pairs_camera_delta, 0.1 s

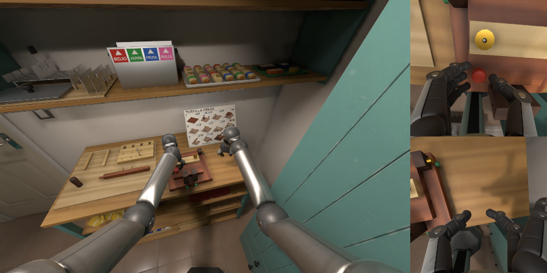R 132 109 841, 4 52 85, 99 -15 5, 27, tips 0 -23 145, 23 101 130, 0 22 147, -23 101 131. L -181 198 842, 0 75 66, 97 -16 18, 40, tips 0 28 145, 23 -22 146, 0 -30 147, -23 -22 146. Base. Head 0 41. Camera 810, 0 -75 -66

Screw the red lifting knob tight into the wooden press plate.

R: position x=+0 y=+0 z=+0 rotation rx=+0.1 ry=+0.0 rz=+0.0 grip=-1 thumb thumb_x=+0 thumb_y=+0 thumb_z=+0 index index_x=+0 index_y=+2 index_z=-2 middle middle_x=+0 middle_y=+0 middle_z=+0 ring ring_x=+0 ring_y=+2 ring_z=-2 | L: position x=+1 y=+0 z=-1 rotation rx=-0.1 ry=-20.6 rz=-18.1 grip=-1 thumb thumb_x=+0 thumb_y=+0 thumb_z=+0 index index_x=+0 index_y=-3 index_z=+1 middle middle_x=+0 middle_y=+2 middle_z=-1 ring ring_x=+0 ring_y=-3 ring_z=+1 | base forward=+0 left=+0 turn_left=+0.0
